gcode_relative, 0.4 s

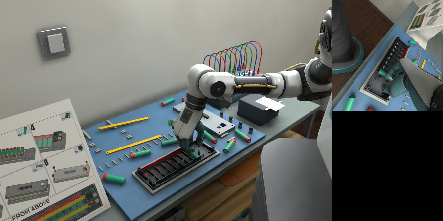R 294 -335 47, -22 -26 -94, 61 72 -34, 8, tips 15 28 124, 16 58 123, 6 43 74, -10 40 66, -21 39 59. Base. Camera 240 363 595, 17 -84 -51, -98 -20 -1

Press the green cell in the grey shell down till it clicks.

G91 G1 X8.3 Y1.1 Z26.4 A0.6 B-1.2 C3.6 S22.4
M100 (thumb) -0.2 -2.7 0.0
M100 (index) 0.8 0.1 0.4
